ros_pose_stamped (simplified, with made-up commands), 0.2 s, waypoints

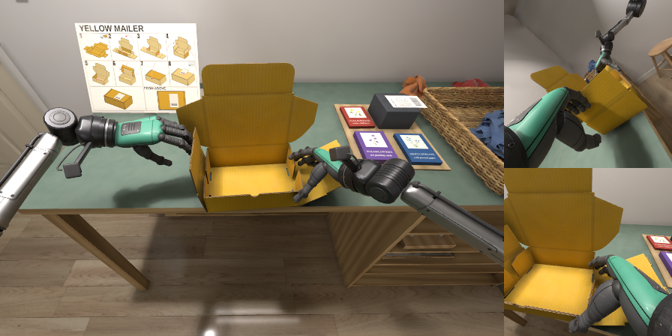R 498 -108 887, 10 63 -77, 100 -6 8, 96, tips 15 -16 121, 23 109 123, 3 113 122, -13 106 122, -28 103 103. L 524 181 933, 22 -48 -85, -9 85 -51, 55, tips 15 -11 125, 21 -82 125, 4 -81 125, -12 -83 122, -28 -85 110. Base. Head 0 41. Camera 128 0 1318, 68 0 -73, 0 -100 0
right_pose: {position: {x: 0.4983, y: -0.1084, z: 0.8866}, orientation: {x: -0.675, y: -0.657, z: -0.270, w: 0.202}}
right_gripper: {position: 0.0960}
right_thumb: {thumb_x: 0.0148, thumb_y: -0.0165, thumb_z: 0.1206}
right_index: {index_x: 0.0225, index_y: 0.1086, index_z: 0.1226}
right_middle: {middle_x: 0.0033, middle_y: 0.1132, middle_z: 0.1219}
right_ring: {ring_x: -0.0129, ring_y: 0.1059, ring_z: 0.1216}
right_little: {little_x: -0.0278, little_y: 0.1028, little_z: 0.1031}
left_pose: {position: {x: 0.5241, y: 0.1807, z: 0.9333}, orientation: {x: -0.073, y: 0.958, z: -0.260, w: 0.094}}
left_gripper: {position: 0.0550}
left_thumb: {thumb_x: 0.0153, thumb_y: -0.0115, thumb_z: 0.1246}
left_index: {index_x: 0.0209, index_y: -0.0816, index_z: 0.1254}
left_middle: {middle_x: 0.0041, middle_y: -0.0815, middle_z: 0.1252}
left_ring: {ring_x: -0.0124, ring_y: -0.0829, ring_z: 0.1218}
left_little: {little_x: -0.0280, little_y: -0.0847, little_z: 0.1096}
base: {forward: 0.0000, left: 0.0000, turn_left: 0.000}
head: {pan: 0.000, tilt: 0.721}

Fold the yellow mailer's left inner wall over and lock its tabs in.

right_pose: {position: {x: 0.5009, y: -0.1083, z: 0.8833}, orientation: {x: -0.675, y: -0.655, z: -0.269, w: 0.206}}
right_thumb: {thumb_x: 0.0148, thumb_y: -0.0120, thumb_z: 0.1216}
right_index: {index_x: 0.0206, index_y: 0.1082, index_z: 0.1223}
right_middle: {middle_x: 0.0044, middle_y: 0.1092, middle_z: 0.1228}
right_ring: {ring_x: -0.0130, ring_y: 0.1057, ring_z: 0.1217}
right_little: {little_x: -0.0281, little_y: 0.1047, little_z: 0.1024}
left_pose: {position: {x: 0.5253, y: 0.1773, z: 0.9339}, orientation: {x: -0.073, y: 0.959, z: -0.255, w: 0.094}}
left_gripper: {position: 0.0554}
left_thumb: {thumb_x: 0.0153, thumb_y: -0.0113, thumb_z: 0.1246}
left_index: {index_x: 0.0208, index_y: -0.0817, index_z: 0.1254}
left_middle: {middle_x: 0.0041, middle_y: -0.0816, middle_z: 0.1252}
left_ring: {ring_x: -0.0125, ring_y: -0.0824, ring_z: 0.1218}
